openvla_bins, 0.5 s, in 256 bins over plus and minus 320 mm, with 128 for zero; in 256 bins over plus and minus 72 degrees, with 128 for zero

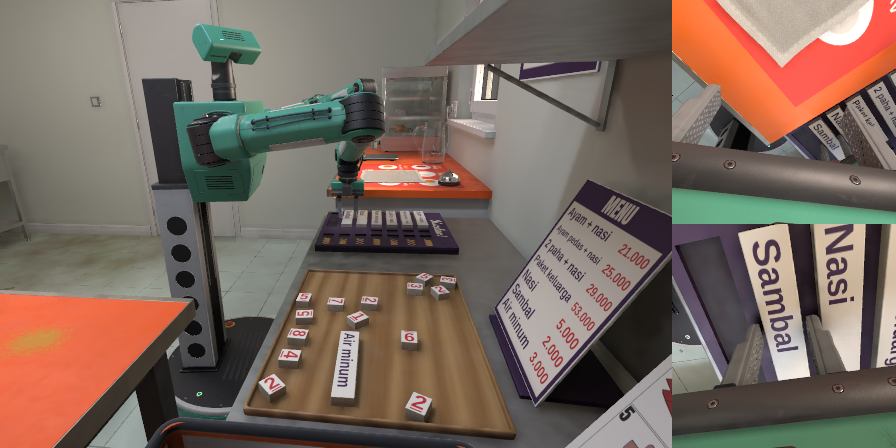R 42 -33 1300, 1 95 32, 99 2 -10, 40. L 112 -314 1468, 1 95 31, 58 25 -78, 110. Base. Camera 424, -2 -95 -32

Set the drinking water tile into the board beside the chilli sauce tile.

128 123 110 128 128 128 107 128 128 128 128 128 128 255 128 128 128
